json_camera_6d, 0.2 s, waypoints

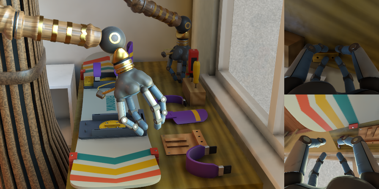R 24 92 1237, 40 91 11, 79 -41 46, 60, tips 0 -40 179, 40 0 179, 0 40 179, -40 0 179. L 204 -85 2079, 1 93 38, -95 -10 28, 39, tips 0 30 179, 29 0 178, 0 -29 178, -30 0 178. Base. Camera 743, -1 -92 -38
{"right": {"position": [0.024, 0.092, 1.237], "rotation": [-0.458, 0.102, 0.883, 0.792, -0.406, 0.457], "gripper": 0.060, "thumb": [0.000, -0.040, 0.179], "index": [0.040, 0.000, 0.179], "middle": [0.000, 0.040, 0.179], "ring": [-0.040, 0.000, 0.179]}, "left": {"position": [0.204, -0.085, 2.079], "rotation": [-0.302, 0.365, -0.881, -0.953, -0.105, 0.283], "gripper": 0.039, "thumb": [0.000, 0.030, 0.179], "index": [0.029, 0.000, 0.178], "middle": [0.000, -0.029, 0.178], "ring": [-0.030, 0.000, 0.178]}, "base": [0.000, 0.000, 0.000]}

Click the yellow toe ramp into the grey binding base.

{"right": {"position": [0.024, 0.092, 1.237], "rotation": [-0.458, 0.102, 0.883, 0.792, -0.406, 0.457], "gripper": 0.060, "thumb": [0.000, -0.039, 0.179], "index": [0.039, 0.000, 0.178], "middle": [0.000, 0.040, 0.179], "ring": [-0.040, 0.000, 0.179]}, "left": {"position": [0.205, -0.090, 2.078], "rotation": [-0.348, 0.358, -0.866, -0.937, -0.128, 0.324], "gripper": 0.075, "thumb": [0.000, 0.046, 0.179], "index": [0.046, 0.000, 0.178], "middle": [0.000, -0.052, 0.178], "ring": [-0.047, 0.000, 0.178]}, "base": [0.000, 0.000, 0.000]}
